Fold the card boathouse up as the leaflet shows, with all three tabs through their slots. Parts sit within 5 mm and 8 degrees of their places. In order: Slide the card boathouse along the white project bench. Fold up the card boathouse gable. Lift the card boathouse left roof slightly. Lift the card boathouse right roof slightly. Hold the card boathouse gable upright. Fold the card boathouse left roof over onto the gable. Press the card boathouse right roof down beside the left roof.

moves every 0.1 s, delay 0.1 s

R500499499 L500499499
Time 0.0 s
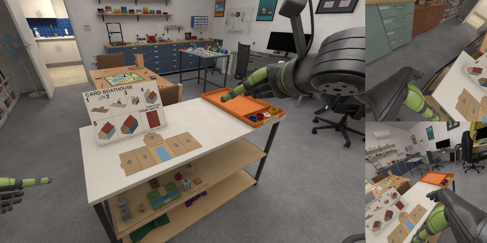C531 R531537349435560547560501580096t515488623i521606624m504606625r487607622l472604602e615537286 L398592322536564568590457492096t515512623i521394624m504394625r487393622l472396602e374587227 E474532

R500501499 L500502499
R500508499e500509500 L500508499e500509500
R500516499e500517499 L500516499e500517500
R500522498e500523501 L500523499e500522499
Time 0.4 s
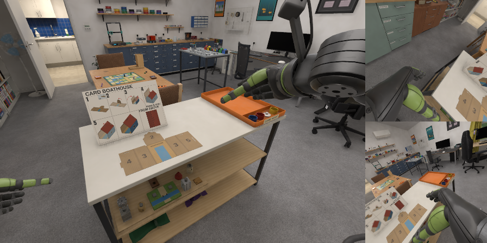C531 R531538349435560547560502580096t515488623i521606624m504606625r487607622l472604602e615537286 L398593322536564568590457492096t515512623i521394624m504394625r487393622l472396602e374587227 E474532

R500522498e500524502 L500523499e500522498
R500522499e500523502 L499522499e500522499
R500521499e500521501 L499520499e500521499
R500518499e500519500 L500517499e500519500
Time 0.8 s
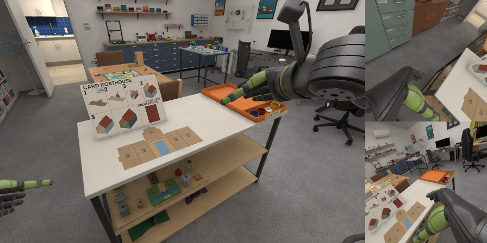C531 R531539349435560547560502580096t515488623i521606624m504606625r487607622l472604602e615539287 L398594322536564568590457492096t515512623i521394624m504394625r487393622l472396602e374588227 E474532

R499516499e500517499 L500516499e500518500
R499517499e500517499 L500517499e500519500
R500515499e500516499 L500516499e499518501
R500509499e500511497 L500510499e499514503
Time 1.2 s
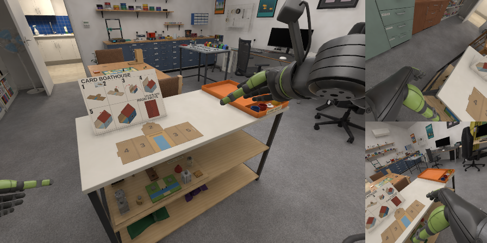C531 R531538349435560547560502580096t515488623i521606624m504606625r487607622l472604602e615538286 L398593322536564568590457492096t515512623i521394624m504394625r487393622l472396602e374588227 E474532

hold
hold
hold
hold
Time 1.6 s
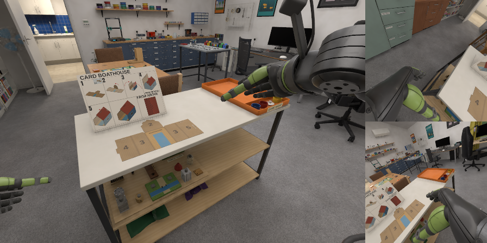C531 R531537349435560547560501580096t515488623i521606624m504606625r487607622l472604602e615536286 L398592322536564568590457492096t515512623i521394624m504394625r487393622l472396602e374587227 E474532

hold
B501499500
B504494500
R500500500 B509487499
L501500502 B514480498
